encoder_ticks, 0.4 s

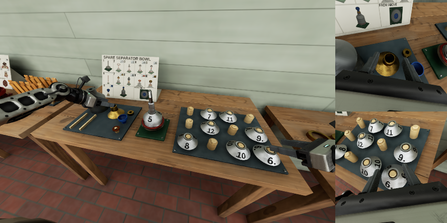R joints 101 90 -119 115 -79 26 -24, 453 -325 90, 62 45 -65, 59 -81 0, 57. L joints 45 77 -52 79 -65 42 -44, 544 458 91, 67 -35 -65, -46 -89 1, 60. Torso joints 421. Camera 123 20 445, 75 18 -63, 23 -97 0
3202,3077,689,3354,1150,2340,1772,57,2566,2921,1461,2945,1304,2526,1544,60,421

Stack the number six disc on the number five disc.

3193,3069,683,3350,1147,2325,1772,57,2566,2921,1461,2945,1304,2526,1544,60,421
